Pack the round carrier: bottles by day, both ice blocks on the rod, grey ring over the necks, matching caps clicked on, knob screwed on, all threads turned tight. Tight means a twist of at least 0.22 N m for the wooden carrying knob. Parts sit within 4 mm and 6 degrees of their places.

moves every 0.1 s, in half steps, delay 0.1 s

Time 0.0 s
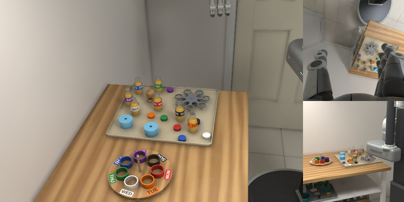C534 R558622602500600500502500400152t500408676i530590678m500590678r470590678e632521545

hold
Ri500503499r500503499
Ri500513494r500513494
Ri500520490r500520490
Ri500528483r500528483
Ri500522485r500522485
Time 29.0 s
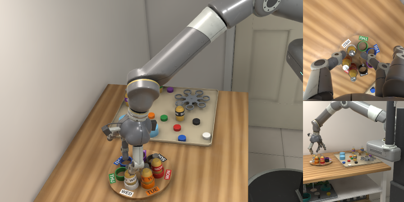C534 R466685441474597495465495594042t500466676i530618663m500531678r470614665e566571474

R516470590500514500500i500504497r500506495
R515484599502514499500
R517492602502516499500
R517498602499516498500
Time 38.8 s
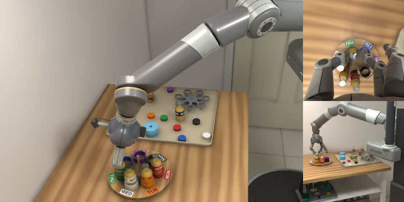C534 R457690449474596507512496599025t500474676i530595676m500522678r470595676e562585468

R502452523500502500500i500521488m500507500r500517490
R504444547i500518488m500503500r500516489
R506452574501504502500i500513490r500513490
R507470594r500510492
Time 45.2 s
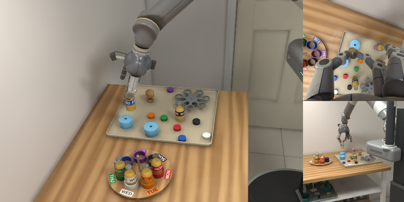C534 R464671515466594503497495600016t500479675i530597675m500518678r470595676e569550507

R493518395500484500500
R495518394500482500500
R495518394498482501500
R495518394498484501500
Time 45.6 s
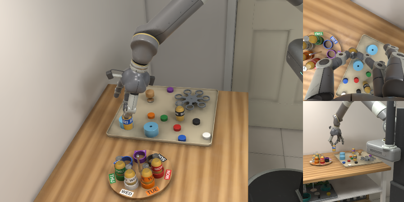C534 R462676491466594499484496599016t500479675i530595676m500518678r470595676e567554498

R496520396500484500500
R494522401500484500500
R494524412498486501500
R496526440498490501500
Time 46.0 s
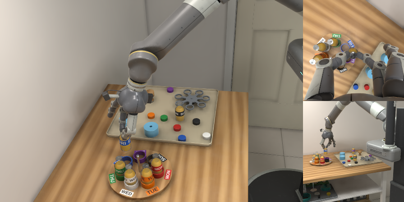C534 R461681469467594495472496596016t500479675i530595676m500518678r470595676e565560489

R498522468
R499512489501498502500
hold
R501498502498500501500
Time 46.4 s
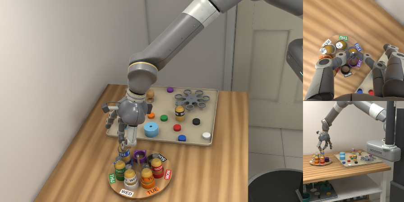C534 R460685462467594494469495595016t500479675i530595676m500518678r470595676e564565485

R500498500
R500500500
R500506500
R502512499
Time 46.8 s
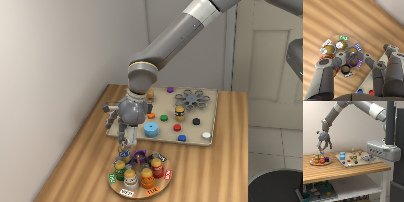C534 R460685462466594493469496595016t500479675i530595676m500518678r470595676e564565485

R500516500
R500518500
R501520502
R501520502
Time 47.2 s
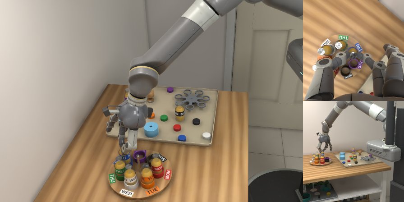C534 R460689462466594493469496595016t500479675i530595676m500518678r470595676e563567485

R500512500
hold
hold
Rt500511496m500485494
Rt500504499m500495498
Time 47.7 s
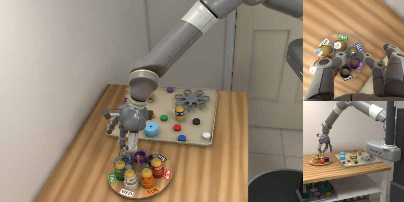C534 R460691462466594493469496595016t500478675i530595676m500518678r470595676e562568485

Rt500499500m500501500
Rt500498500m500502500
R501498502500502500500t500496500m500502500
R501496502t500496500m500503500
R500484500t500489500i500514493m500511500r500514493
R499470503t500491500i500520489r500520489
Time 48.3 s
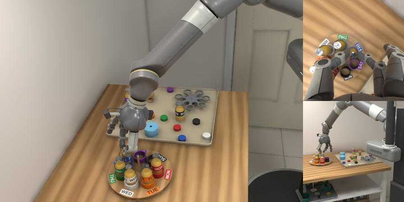C534 R460691462466594493470496595023t500475676i530595676m500521678r470595676e562568485

R499454522502502499500i500522486r500520488
R501448544502506499500i500515489r500515489
R497454570500512500500t500499500i500511491r500511491
R499472591499514498500
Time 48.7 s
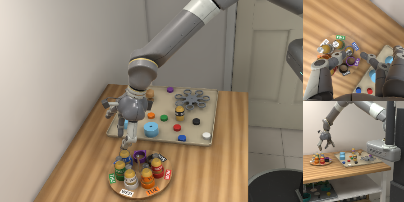C534 R460682467466594495472495596041t500466676i530617663m500531678r470617664e565562487

R496486601499514498500i500504496e499480549
R496494601500516500500r500502498e496486548
R496500601500516500500i500502499e495490542
R496504601500514500500
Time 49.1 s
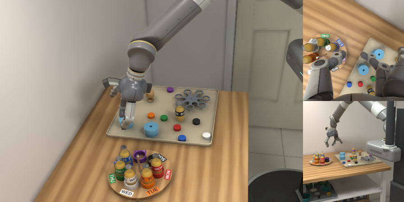C534 R460678488466594498483496598042t500466676i530623657m500531678r470624658e565557496

R496508601500514500500
R496508601500516500500
R498506600500516500500
R498506600500516500500
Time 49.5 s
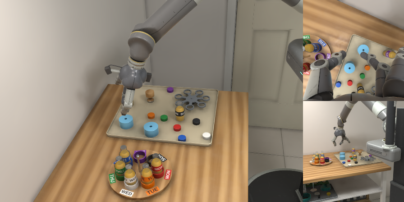C534 R459679511466594502495496600042t500466676i530625657m500531678r470624657e563557505

R496506601502516499500
R496508601502514499500
R497508598500514500500
R498510600500516500500
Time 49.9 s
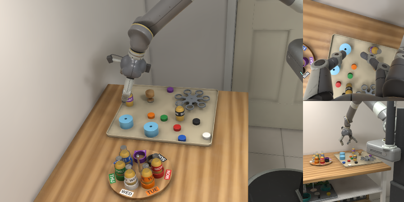C534 R459680533467594506506496600042t500466676i530624657m500531678r470624657e561558514

R498512594501514502500
R496516581501512502500
R498518556500508500500
R499518531500506500500
